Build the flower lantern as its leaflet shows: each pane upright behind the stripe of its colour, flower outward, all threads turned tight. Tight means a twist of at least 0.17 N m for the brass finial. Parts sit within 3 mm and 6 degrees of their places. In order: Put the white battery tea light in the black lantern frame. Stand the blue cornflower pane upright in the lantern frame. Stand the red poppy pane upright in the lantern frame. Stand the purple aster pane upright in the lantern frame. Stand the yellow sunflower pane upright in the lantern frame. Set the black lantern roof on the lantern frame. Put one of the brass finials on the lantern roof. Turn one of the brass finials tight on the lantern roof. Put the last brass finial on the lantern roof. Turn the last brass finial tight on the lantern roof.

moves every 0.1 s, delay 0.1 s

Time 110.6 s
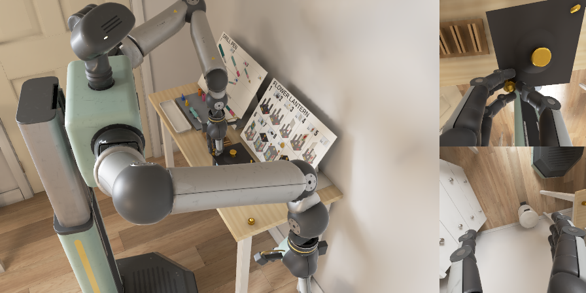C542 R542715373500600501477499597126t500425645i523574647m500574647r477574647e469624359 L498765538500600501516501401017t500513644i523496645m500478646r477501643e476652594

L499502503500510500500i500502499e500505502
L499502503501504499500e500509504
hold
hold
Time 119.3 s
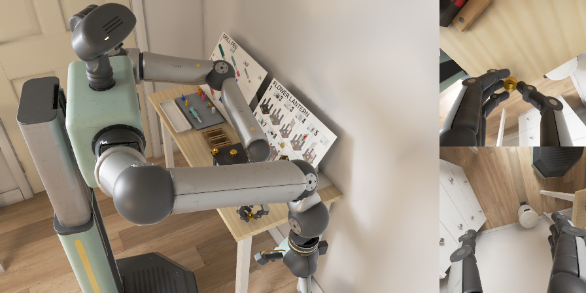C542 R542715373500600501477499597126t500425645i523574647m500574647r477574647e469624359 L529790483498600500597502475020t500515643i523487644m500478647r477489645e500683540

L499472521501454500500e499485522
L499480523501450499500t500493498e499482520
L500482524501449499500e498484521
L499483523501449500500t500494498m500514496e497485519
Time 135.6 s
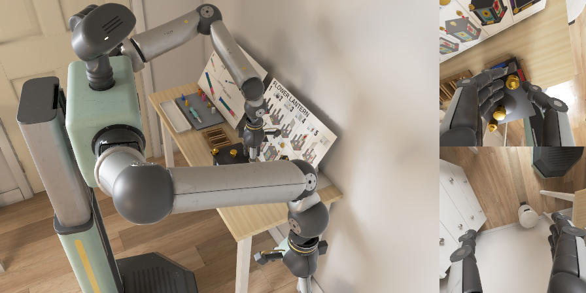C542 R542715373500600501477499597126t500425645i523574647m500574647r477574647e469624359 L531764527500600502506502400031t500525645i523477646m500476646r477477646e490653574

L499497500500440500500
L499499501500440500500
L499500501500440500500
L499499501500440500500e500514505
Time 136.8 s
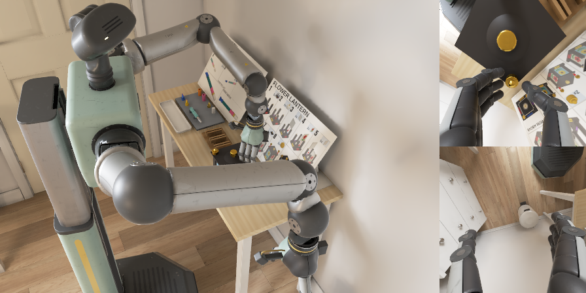C542 R542715373500600501477499597126t500425645i523574647m500574647r477574647e469624359 L531764527500600499538501592031t500525645i523477646m500476646r477477646e488665582

L498500500500441500500
L498502500499440500500e500503500
L498503500499440500500
L498502500500440500500t500498500i500501500m500501500r500501500e501503499
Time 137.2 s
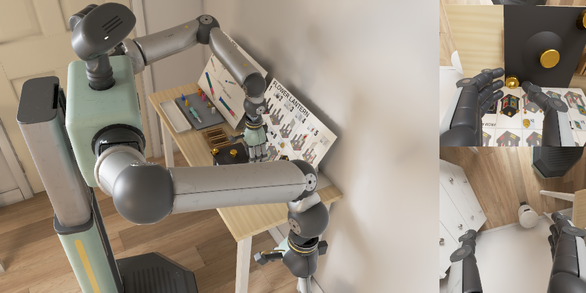C542 R542715373500600501477499597126t500425645i523574647m500574647r477574647e469624359 L531764527501600499463502593031t500525645i523477646m500476646r477477646e488666583

L498502500500441500500t500494500i500505500m500505500r500504500e502501497
L499502500500441500500
L499502500500450500500t500494500i500505500m500505500r500504500
L499500501500461500500i500504500m500501500r500504500
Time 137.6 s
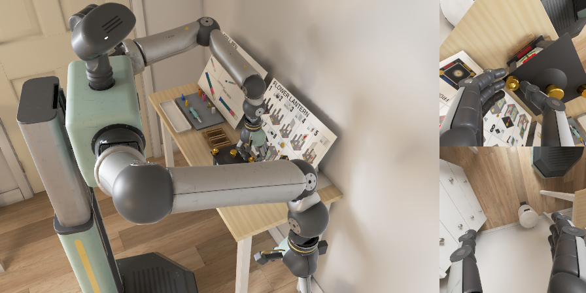C542 R542715373501600501477499597126t500425645i523574647m500574647r477574647e469624359 L531766527502600500402502521024t500521645i523481646m500480647r477480646e488668582

L499499500500479500500t500497499i500501500m500501500r500501500
L499499500500495500500t500492497i500502499m500504499r500502499
L499499500500513499500t500487495i500504498m500507498r500504499
L499500501500528499500t500487494i500505498r500504498
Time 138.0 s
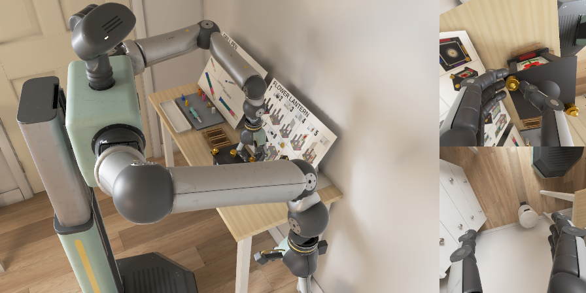C542 R542715373500600501477499597126t500425645i523574647m500574647r477574647e469624359 L530766527502600501400502497021t500519645i523484646m500480647r477483646e489671583

L500500501500543500500t500487495i500505499m500509497r500505499
L500499501500554500500m500510497e501489497
L500499501499559500500
L500499501500561500500t500489496
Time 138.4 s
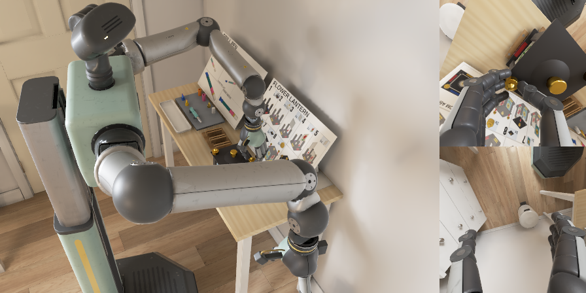C542 R542714373500600501477499597126t500425645i523574647m500574647r477574647e469624359 L530766527502600500414502551019t500516644i523488645m500480647r477487645e488668583

L500499500500561500500t500491497r500499500e502485493
L500499500500560500500t500492497i500499500m500509497
L500499500500561500500t500493498
L499499500500560500500t500494498i500498500r500498500e503486490
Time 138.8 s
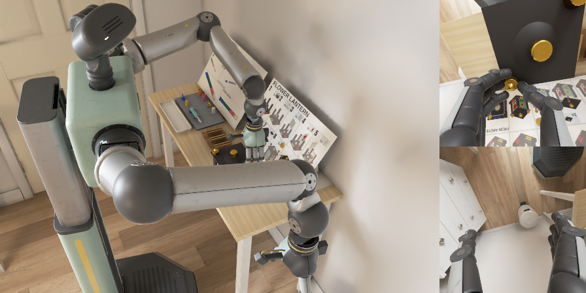C542 R542715373500600501477499597126t500425645i523574647m500574647r477574647e469624359 L531766527500600499498501600019t500516644i523489645m500479647r477487645e489662581

L499499500500559500500
L498499501500560500500r500499501
L498499501500560500500t500493497m500509497e502485488
L498499501500560500500t500492497i500501500m500510497r500501500
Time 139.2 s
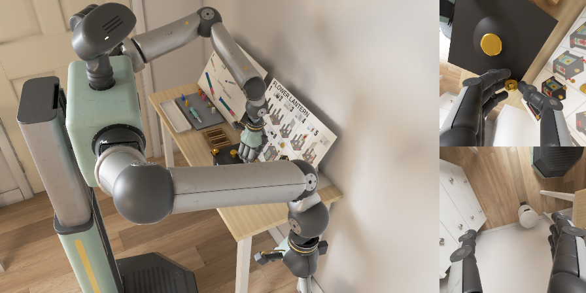C542 R542715373500600501477499597126t500425645i523574647m500574647r477574647e469624359 L531766527499600499577501564019t500517644i523487645m500480647r477486645e490656577

L498499501500559500500
L498499501500560500500e502484485
L498499501500560500500
L498499501500561500500e501491490
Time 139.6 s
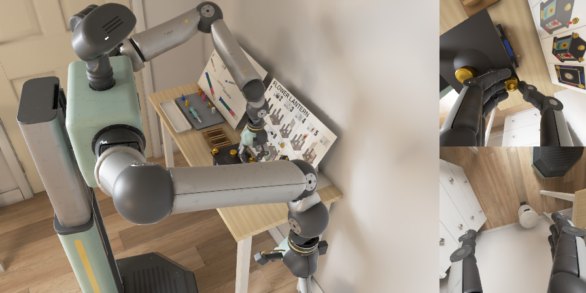C542 R542715373500600501477499597126t500425645i523574647m500574647r477574647e469624359 L531766527498600500600502493019t500517644i523488645m500480647r477486645e490649571

L497499501500560500500e501499497
L497499501500560500500e500503503
L497499502500560500500t500493497i500499500
L498499502500559500500e500500500
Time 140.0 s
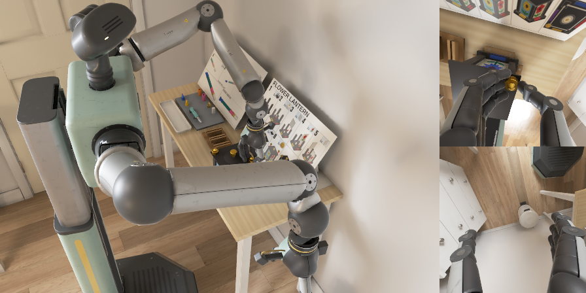C542 R542715373500600501477499597126t500425645i523574647m500574647r477574647e469624359 L531766527499600502556502417019t500517644i523488645m500480647r477486645e490647569

L498499501500559499500t500493498m500509498
L498499501499557499500t500491497i500501500m500509497e500499499
L498498502500550500500t500490497r500501500e500506506
L499499502500540500500t500491497m500510497
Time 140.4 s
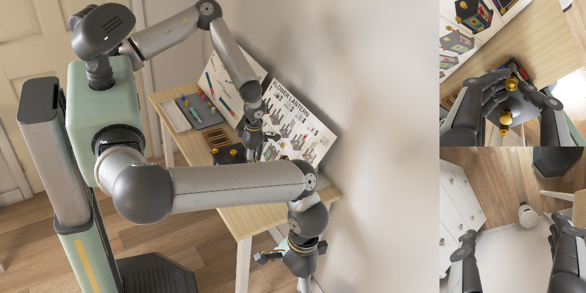C542 R542714373500600501477499597126t500425645i523574647m500574647r477574647e469624359 L531766527501600502464502407019t500517644i523488645m500480647r477486645e490646569

L500499502500523500500
L499499501500508500500t500494498m500508498
Lt500497499m500503499
Lt500501500i500499500m500499500r500499500
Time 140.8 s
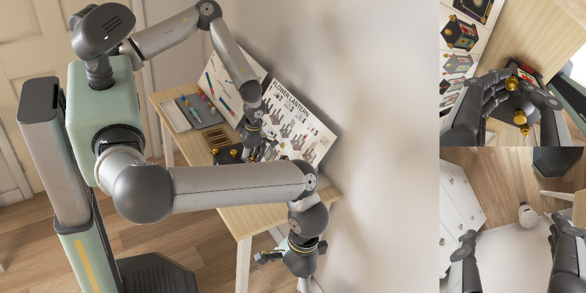C542 R542715373500600501477499597126t500425645i523574647m500574647r477574647e469624359 L531766527501600502439502421019t500517645i523488645m500480647r477487645e490647570

hold
Lt500501500i500498500m500499500r500498500
Lt500501500i500498500m500499500r500498500
Lt500502500i500497500m500497500r500496500
Lt500506500i500493501m500495500r500494501
Li500492501m500497499r500493501
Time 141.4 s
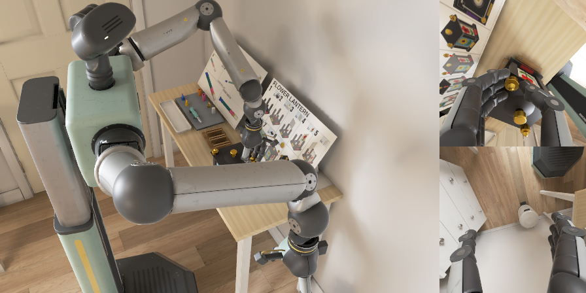C542 R542715373500600501477499597126t500425645i523574647m500574647r477574647e469624359 L531766527501600501439502420024t500520645i523486645m500478647r477485645e490647570

Li500493502m500500499
Li500495501r500496501
Li500497501m500501500
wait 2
L499498501500488500500r500499500e501507503
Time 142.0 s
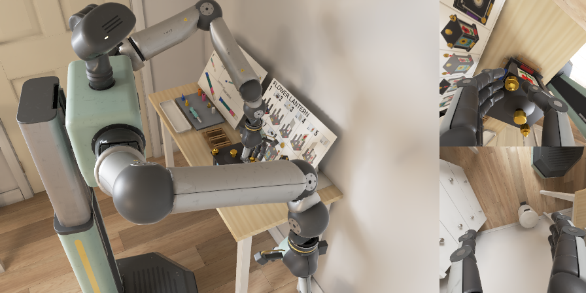C542 R542715373500600501477499597126t500425645i523574647m500574647r477574647e469624359 L531766527501600501439502420031t500525645i523477646m500476646r477477646e490647570

L500497501500474500500e501518511
L500497502500460500500
L500496502500450500500
L500496501500445500500
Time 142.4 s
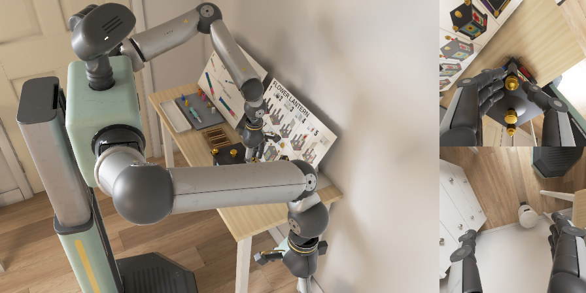C542 R542715373500600501477499597126t500425645i523574647m500574647r477574647e469624359 L531765527501600502470502405031t500525645i523477647m500476646r477477646e490652574

L500496501500445500500
L500497501500446500500
L500499502500444500500e501510502
L499500502500445500500
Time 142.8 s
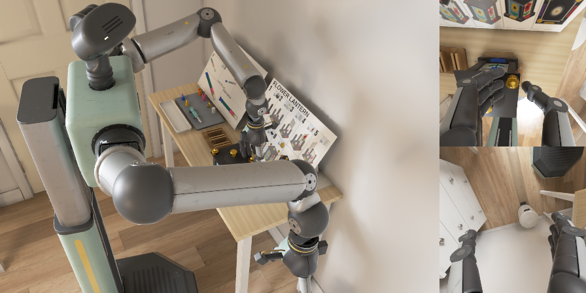C542 R542715373500600501477499597126t500425645i523574647m500574647r477574647e469624359 L531764527499600501549501413031t500525645i523477647m500476646r477476646e490658577

L499499502500445500500
L499499502500446500500
L498500503500444500500e499510505
L497500502500444500500e499505503
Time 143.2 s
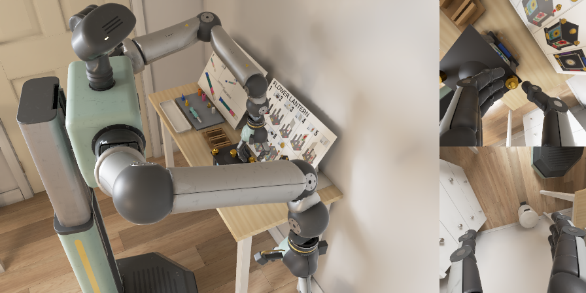C542 R542715373500600501477499597126t500425645i523574647m500574647r477574647e469624359 L532764528499600500597501477031t500525645i523477647m500476646r477476646e489662580

L497499501500445500500e500501500
L497499501500445500500e499500502
L497499501500445500500
L496499501500445500500e499500502
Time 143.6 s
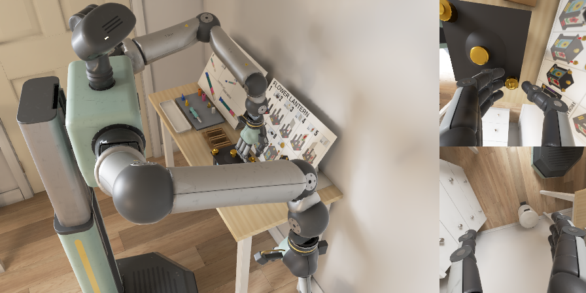C542 R542714373500600501477499597126t500425645i523574647m500574647r477574647e469624359 L531764528499600499583501556031t500525645i523477647m500476646r477476646e488663582

L496500501500445500500e499500502
L497500499499445500500e500503500
L496503498499444500500e501501498
L497502498500445500500e501505500
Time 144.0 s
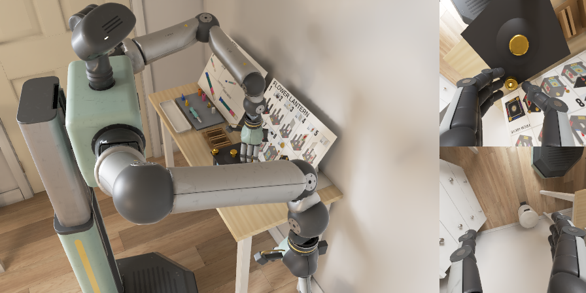C542 R542715373500600501477499597126t500425645i523574647m500574647r477574647e469624359 L530764528500600498515501599031t500525645i523477647m500476646r477476646e488664583

L498502498500445500500e502505498
L498503498499445500500e502503497
L499502497500447500500
L499501498500455500500e503504495
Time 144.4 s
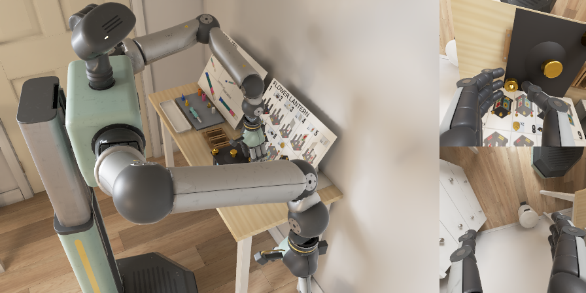C542 R542714373500600501477499597126t500425645i523574647m500574647r477574647e469624359 L529765527501600499447502585031t500525645i523477647m500476646r477476646e488665583

L499500499500468500500e502496496
L499499500500481500500
L499499500499491500500
hold
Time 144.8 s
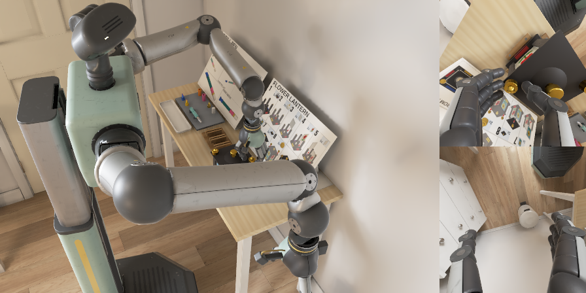C542 R542714373500600501477499597126t500425645i523574647m500574647r477574647e469624359 L530766526502600500408502539031t500525645i523477647m500476646r477476646e489665581

L499499501500499500500
hold
hold
hold
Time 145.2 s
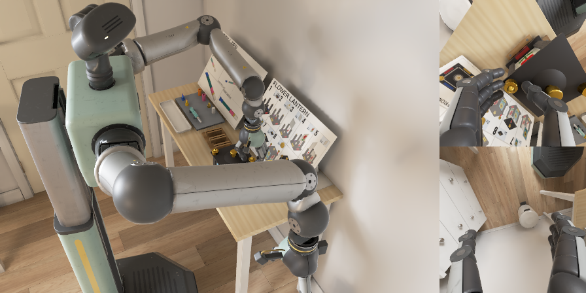C542 R542714373500600501477499597126t500425645i523574647m500574647r477574647e469624359 L530766526502600500407502536031t500525645i523477647m500476646r477476646e489666581

hold
Lt500498500i500502500m500501500r500501500
Lt500495500i500505500m500505500r500505500
L499499501
Lt500495500i500505500m500505500r500505500
Lt500495500i500505500m500499500r500505500
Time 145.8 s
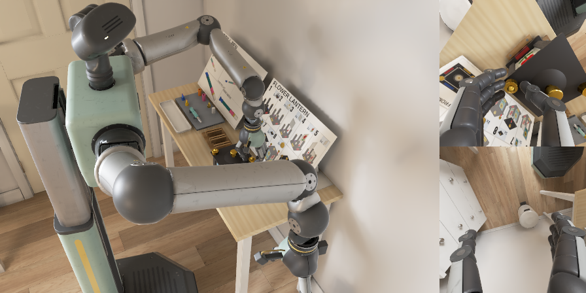C542 R542715373500600501477499597126t500425645i523574647m500574647r477574647e469624359 L530766526502600500407502536024t500521645i523481647m500479647r477480646e489666581

L498499501t500495500i500505500m500499500r500505500
Lt500495500i500505500r500505500e500498500
Lt500495500i500505500r500505500
Lt500500499i500505500r500505500
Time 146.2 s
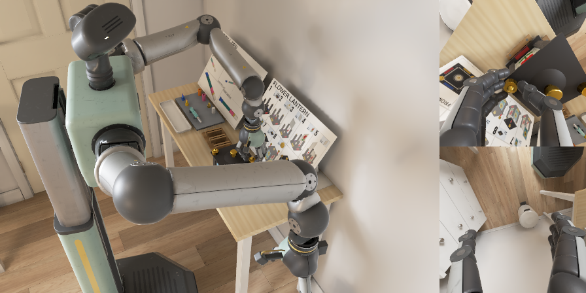C542 R542715373500600501477499597126t500425645i523574647m500574647r477574647e469624359 L530766526502600500407502536021t500517645i523486647m500478647r477485646e489665582

Lt500501500i500505500r500501500
Li500505500
Li500505500r500499500
Lt500495498i500502499m500503499r500503499
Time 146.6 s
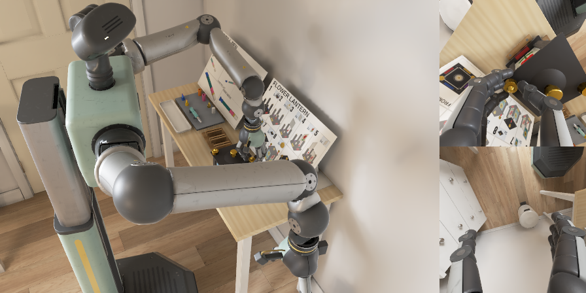C542 R542715373500600501477499597126t500425645i523574647m500574647r477574647e469624359 L530766526502600500407502536022t500517645i523492647m500478647r477487647e489665581

Lt500489496i500504498m500506499r500507498
L499499501500502499500t500487495i500504497m500507498r500508497
L499499501500512499500t500486494i500505498m500508498r500508497
L498499502500524500500t500484493i500505498m500510497r500508497
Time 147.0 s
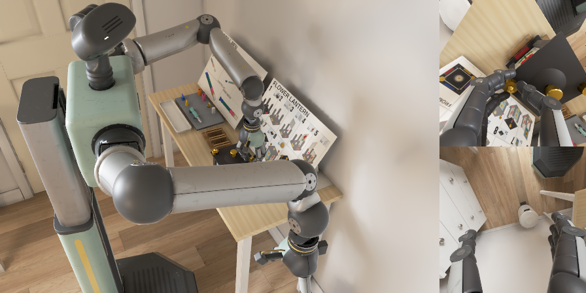C542 R542715373500600501477499597126t500425645i523574647m500574647r477574647e469624359 L529766526502600500408502539018t500515644i523497645m500479647r477490646e489665582

L498499503500537500500t500482491i500504498m500512496r500507497e500490497
L499499503500547500500t500480490i500504498m500514495r500508497
L499499503500551500500t500480490i500504498m500516495r500508497
L499499503500551500500t500478488i500504498m500518493r500508496e500487496
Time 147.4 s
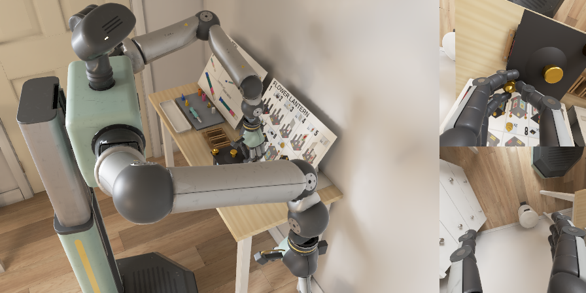C542 R542715373500600501477499597126t500425645i523574647m500574647r477574647e469624359 L529766527501600499445502584017t500512643i523501642m500478647r477493645e488662581

L499499503500551500500m500519493r500507497
L499499503500552500500i500503499m500522493r500508497
L500499503500553500500t500481490m500524492e502488491
L500500502500553500500m500526491r500500501
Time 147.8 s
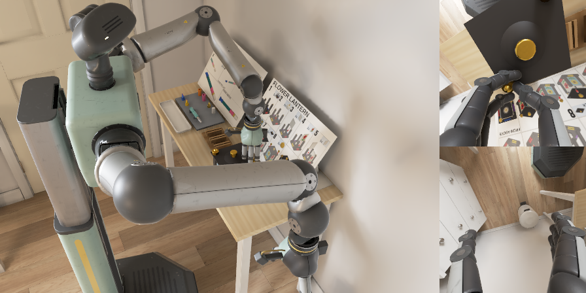C542 R542715373500600501477499597126t500425645i523574647m500574647r477574647e469624359 L530765529500600499518501598014t500507641i523505641m500476647r477499642e488656580

L501501502500552500500t500485492m500520494r500503499
L500501502500550500500e502498495
L500502502500544500500
L499502502500537500500
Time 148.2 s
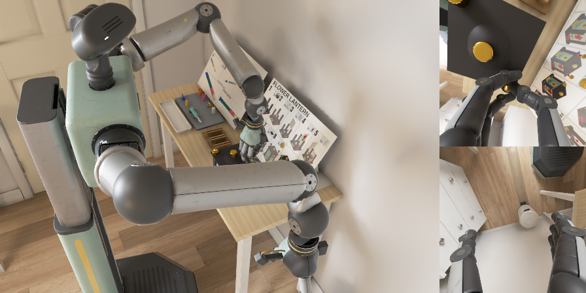C542 R542715373500600501477499597126t500425645i523574647m500574647r477574647e469624359 L531765529500600499576501565010t500503640i523506641m500476648r477500643e489652576

L499502502500543500500e503503496
L499502501500550501500
L499502501500553501500e503504496
L498502501500553501500
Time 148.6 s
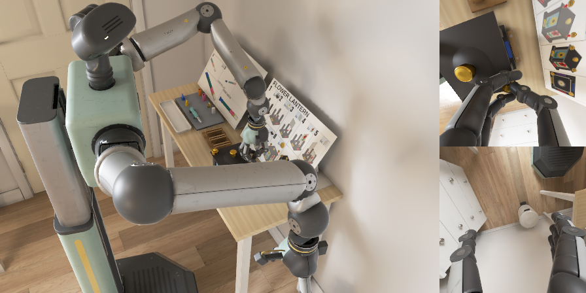C542 R542715373500600501477499597126t500425645i523574647m500574647r477574647e469624359 L532765529499600500600501506010t500503640i523506641m500476648r477500643e490651574

L497502502500549500500e502504498
L497502501501548500500
L497502502501545500500e503504496
L497502502501543501500
